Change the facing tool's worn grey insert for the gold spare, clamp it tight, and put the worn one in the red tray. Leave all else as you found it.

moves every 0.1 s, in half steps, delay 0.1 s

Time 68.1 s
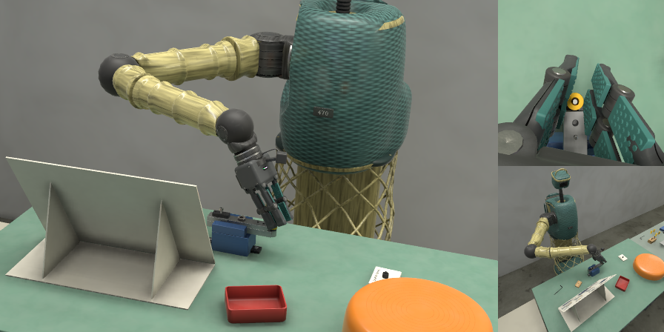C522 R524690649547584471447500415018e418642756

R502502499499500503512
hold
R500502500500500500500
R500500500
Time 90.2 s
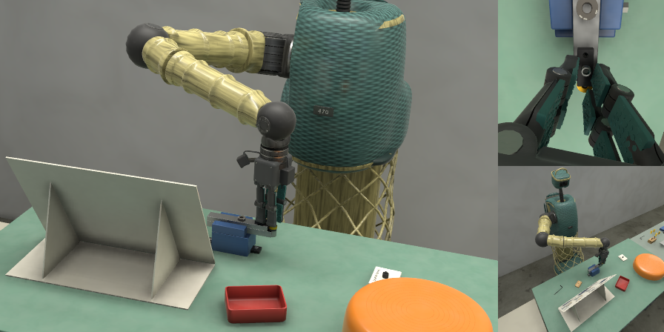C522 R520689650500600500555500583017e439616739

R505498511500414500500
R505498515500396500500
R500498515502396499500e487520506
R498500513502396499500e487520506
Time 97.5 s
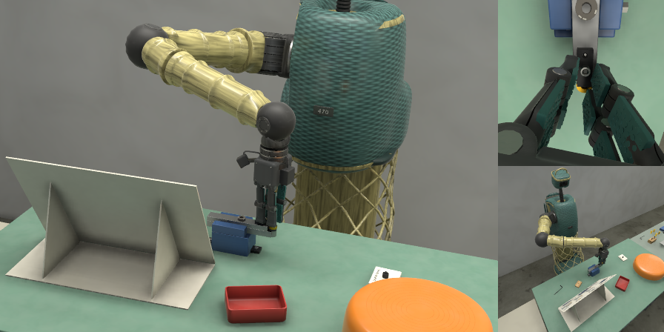C522 R520690650500600500555500583017e439617739

R504498505500456500500
R505498511500414500500e492516502
R504498513500396500500e490520503
R500500513502396499500e492516502
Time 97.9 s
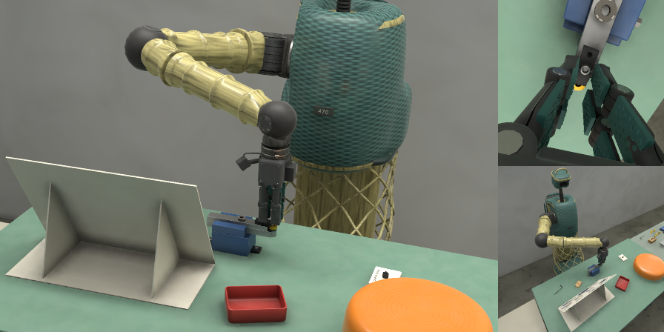C522 R520689652500600499508501600017e438619739

R498500513502394499500e489514505
R496500514500396500500e489514505
R493500513500396500500e486514509
R493500511500396500500e488512508
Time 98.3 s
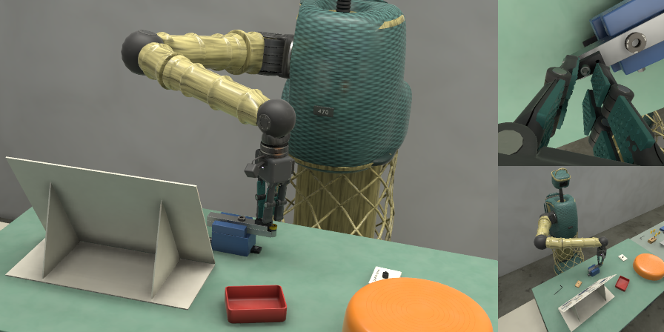C522 R519689655500600500436500576017e435622741

R490500507500396500500e488514508
R489500505502398499500e491514505
R489500504502398499500e491514505
R488498502500400500500e491514505
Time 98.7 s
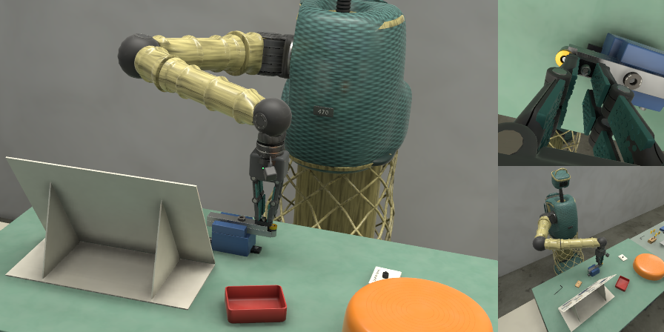C522 R517689656500600500401500510017e433625742

R487500500500400500500e491516505
R488500495500400500500
R489500493502400499500
R491498490502398499500
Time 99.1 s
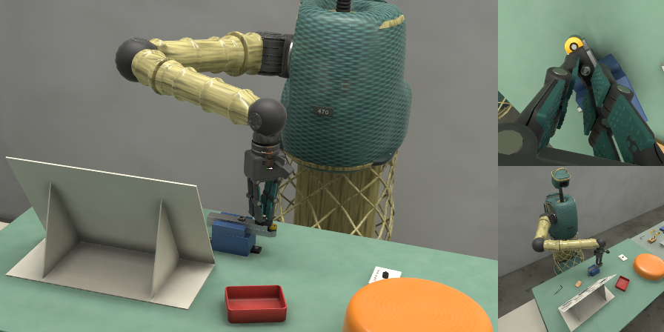C522 R514689655500600500420500440017e432627743

R493500490500400500500e499514498
R495500489500400500500e499516498
R496500489500400500500
R500500487500400500500
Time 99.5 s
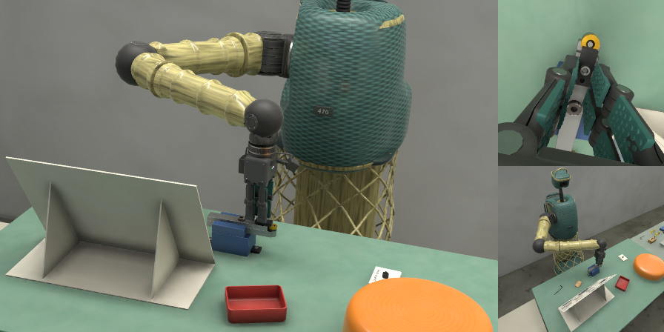C522 R513689653500600500483500401017e432630742

R503500489500400500500
R505500488500400500500e508512491
R507498487500400500500e508516491
R507500489500400500500
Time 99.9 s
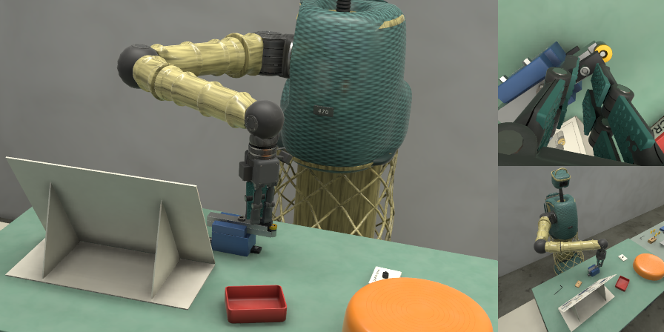C522 R513689650500600500554500416017e434632740

R510500491500398500500
R513500494500396500500
R513500496500396500500
R514498498500396500500e510508491
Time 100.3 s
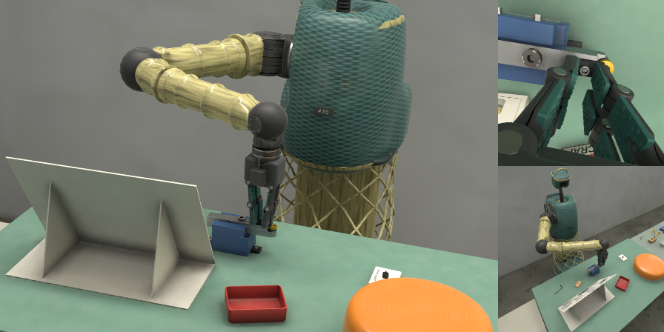C522 R516689649500600500597500478017e435632739

R515500500500398500500e506510494
R513502502500404500500e506508494
R509502503500428500500e503504497
R505500503500456500483e501508497
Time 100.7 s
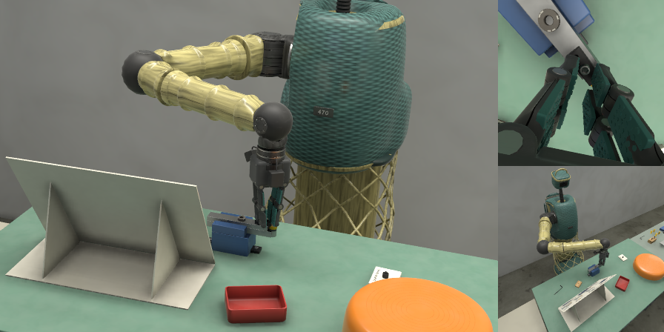C522 R518690649500600500590500543017e437634738

R503500501500480500500
hold
hold
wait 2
R496500499500544500500
